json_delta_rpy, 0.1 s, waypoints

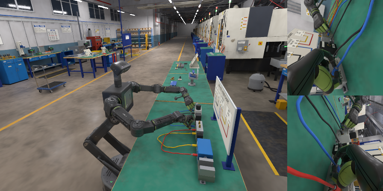R 642 -92 36, 58 11 -81, 4 99 16, 0, tips 19 36 106, 22 54 107, 7 44 65, -10 43 58, -22 42 52. L 654 178 40, 57 -16 -81, 4 99 -16, 4, tips 21 -33 107, 21 -58 107, 7 -45 63, -10 -43 56, -22 -42 51. Base. Camera 593 -1250 743, -25 90 -36, 97 25 -5

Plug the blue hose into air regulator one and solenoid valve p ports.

{"right": {"position": {"x": 1.4, "y": 1.7, "z": 0.9}, "rotation": {"roll": 0.2, "pitch": -0.2, "yaw": 1.6}, "grip": 0.08, "thumb": {"thumb_x": -2.5, "thumb_y": -6.5, "thumb_z": 2.0}, "index": {"index_x": -4.2, "index_y": 9.7, "index_z": 0.9}, "middle": {"middle_x": 0.0, "middle_y": 0.0, "middle_z": 6.7}, "ring": {"ring_x": -0.1, "ring_y": -1.8, "ring_z": 7.0}, "little": {"little_x": 1.0, "little_y": -2.8, "little_z": 6.4}}, "left": {"position": {"x": 0.2, "y": -0.2, "z": -1.0}, "rotation": {"roll": -0.5, "pitch": 0.5, "yaw": 0.4}, "grip": 0.09, "thumb": {"thumb_x": -1.1, "thumb_y": 3.8, "thumb_z": 0.9}, "index": {"index_x": -1.4, "index_y": -3.5, "index_z": -0.1}, "middle": {"middle_x": 0.0, "middle_y": -0.1, "middle_z": 0.0}, "ring": {"ring_x": -0.2, "ring_y": -0.3, "ring_z": -0.2}, "little": {"little_x": 0.7, "little_y": 0.9, "little_z": 0.6}}, "base": {"forward": 0.0, "left": -0.1, "turn_left": 0.0}}
